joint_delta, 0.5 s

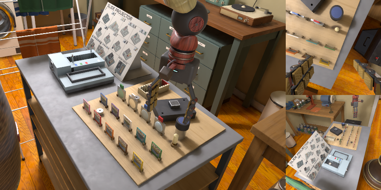R joints 15 30 25 90 0 35 -47, 602 -157 220, -1 0 -100, 53 -85 -1, 97. Torso joints 396. Base. Camera 226 -590 671, 44 69 -58, 87 -48 10

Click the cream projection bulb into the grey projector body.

R460650489364501486293432 B500500500
